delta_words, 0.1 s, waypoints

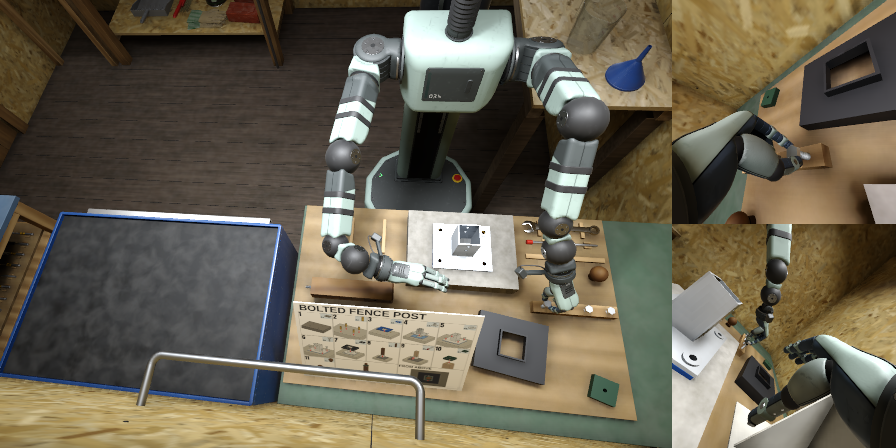R 147 975 243, 59 79 -16, 77 -61 -20, 81, tips 13 -10 103, 18 89 104, 3 90 105, -11 90 102. L 468 1061 195, 0 100 0, -44 0 90, 5, tips 13 -25 104, 13 -49 106, 6 -37 55, -8 -34 49. Base. Camera 1136, -8 92 39, 100 9 0

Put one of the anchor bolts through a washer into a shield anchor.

R left 1t500500500r500500500 L up 30 tipaway 0 close 5t502486496i503517493m500499498r500499498 B500500500
